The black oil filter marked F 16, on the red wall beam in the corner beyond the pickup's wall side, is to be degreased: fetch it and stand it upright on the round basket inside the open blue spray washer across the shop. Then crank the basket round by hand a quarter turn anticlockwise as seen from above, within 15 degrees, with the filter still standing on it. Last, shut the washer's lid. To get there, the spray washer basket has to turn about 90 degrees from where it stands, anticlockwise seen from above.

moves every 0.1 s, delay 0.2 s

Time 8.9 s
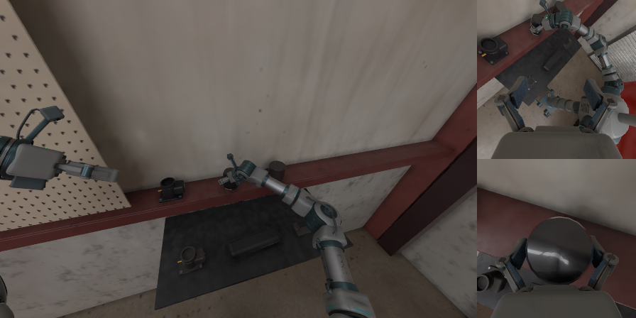C535 R487642410460571557582500558096e572619331 L428560321564564543575462445096e372596269 E490535

R502499499500500501460
hold
R502498498500500500500
hold
R502498499500500500460
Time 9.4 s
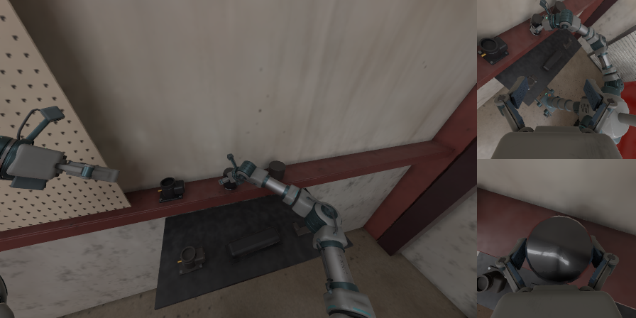C535 R487642410459571558582500558096e573620331 L428560321564564543575462445096e372596269 E490535

R501499499500500500460
R501499499500500500490
R501499499500500500490
R501499499500500500490
hold
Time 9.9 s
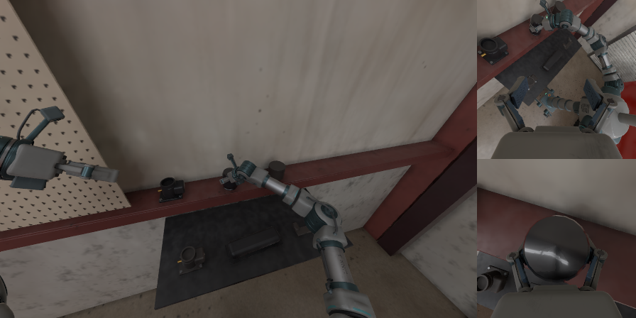C535 R487642410459571558582500558079e572619331 L428560321564564543575462445096e372596269 E490535

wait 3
R502484495
R503468491
R506455487
R509452483
R517458479
R525469476500499501500
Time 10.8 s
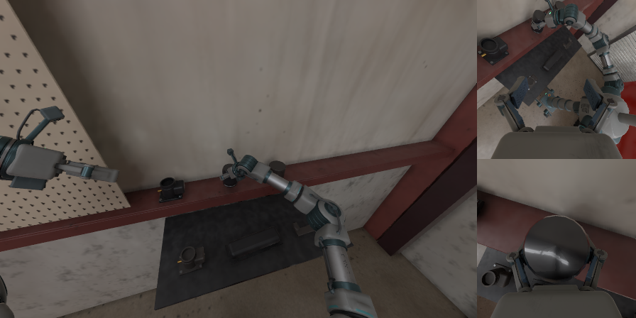C535 R488631406460571558582500558079e574614329 L428560321564564542575462445096e372596269 E490535

R536481474500498501500
R543489471499498500500
R546494470499498500500e542501482
R547496469499497500500e542503479
R546495468499497500500e540505477
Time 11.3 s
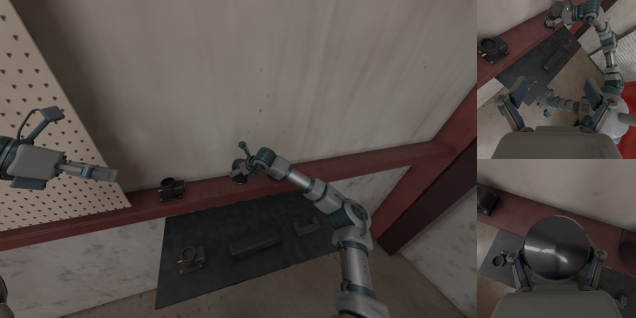C535 R503617394458570558581500559079e590610324 L428560321564564542575462445096e373596269 E490535

R545495468499498500500e539506474
R545496468499498500500e539506470
R545496468499497500500e537505467
R545495468500497500500
R545495469500498500500
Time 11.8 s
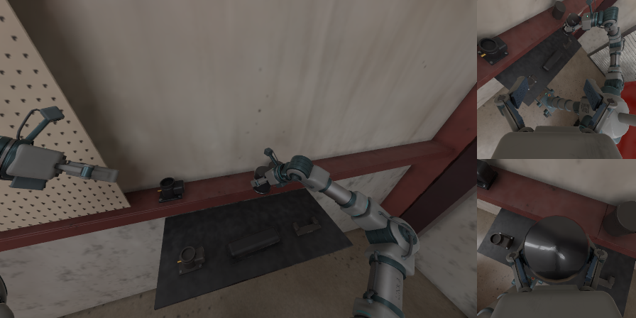C535 R527616377456570556578500562079e613612309 L427560321564564543575462445096e372596269 E490535

R544496470499498499500
R540495472499497499500
R533496476
R525497481499499500500
R513497489
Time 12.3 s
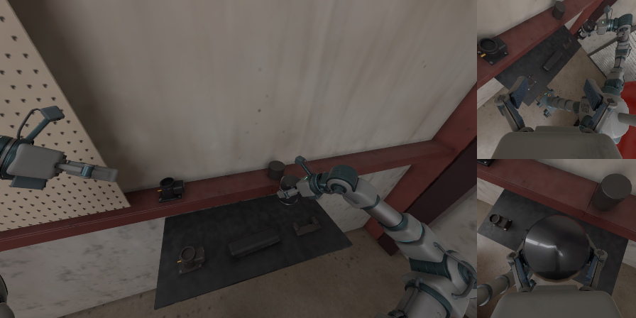C535 R550614361453570554575499566079e630615289 L427560321564564543575463445096e371596270 E490535

hold
R499498499
hold
hold
hold
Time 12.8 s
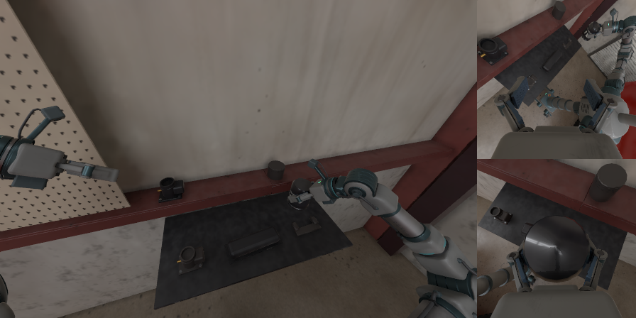C535 R557614357453571553575500567079e633616282 L427560321564564543575463445096e371596270 E490535

R499497497
R498497497
hold
hold
R499497498
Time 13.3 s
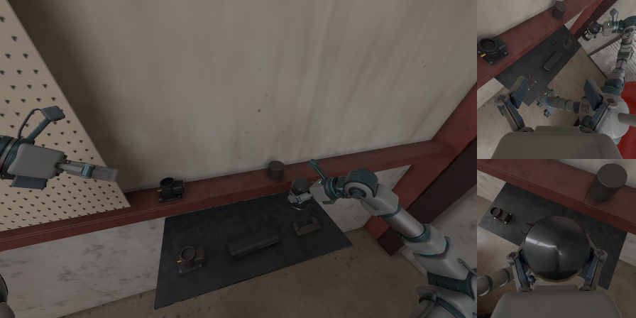C535 R557613357453571553575500567079e634616282 L427560321564564543575463445096e371596270 E490535

hold
B500499499
B500496492
B500490481
B499484470
B499479459
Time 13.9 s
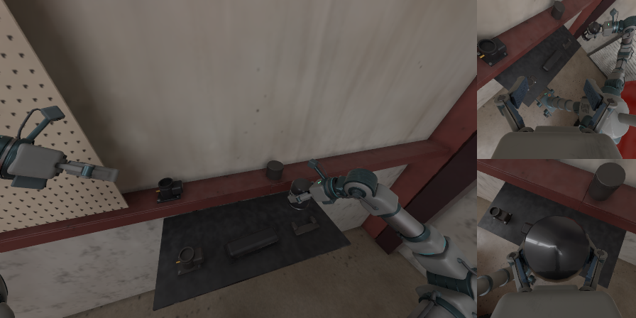C535 R557613357453571553575500567079e634616283 L428560321564564543575462445096e372596269 E490535

B499474449
B498469440
B498466434
B498464428
B497463425
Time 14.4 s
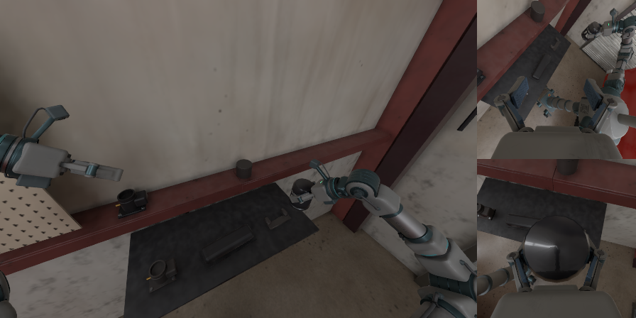C535 R559613357453571553575500567079e634616284 L430560321564564542575462445096e372596267 E490535

B497462424
B497462424
B497463426
B497465431
B498468437
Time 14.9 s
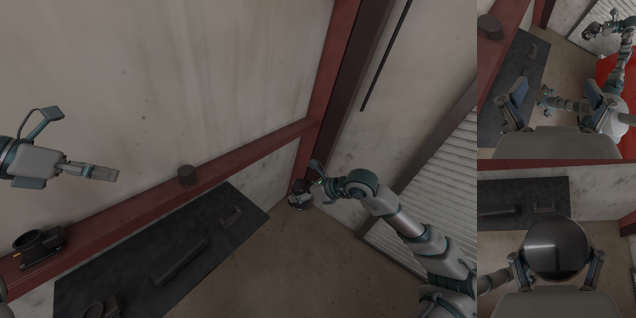C535 R557613356453571553575500567079e630616285 L427560321564564542575462445096e368596265 E490535

B499472445
B499477454
B499482464
B499488475
B500494487
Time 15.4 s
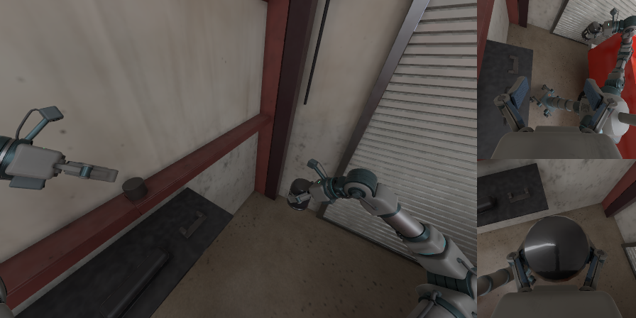C535 R555614356453571553575501567079e629616283 L426560321563565542575463445096e367596267 E490535

B501498494
B503497491
B505493481
B508489470
R508500501500500501500 B511485461
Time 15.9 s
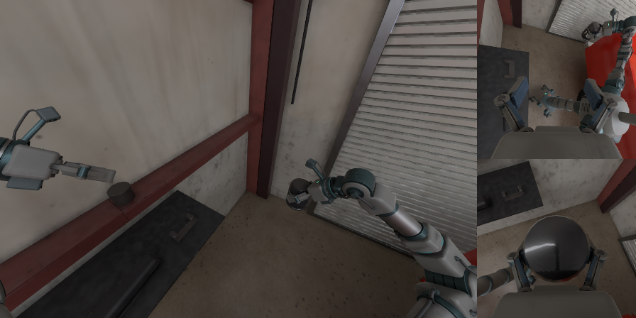C535 R555613356453571553574500567079e633616284 L426560321564564543575462445096e370597268 E490535

B514481452
B516479444
B518477437
B519476432
R501497497 B519475427
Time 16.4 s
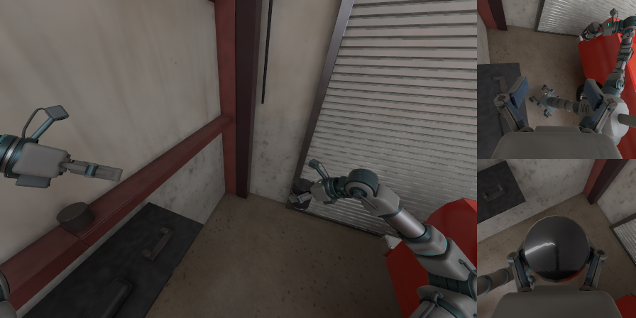C535 R558613357453571553575500567079e634616284 L429560322564564542575462445096e372596266 E490535

B520474424
B521472422
B521472422
B520472422
B520473425
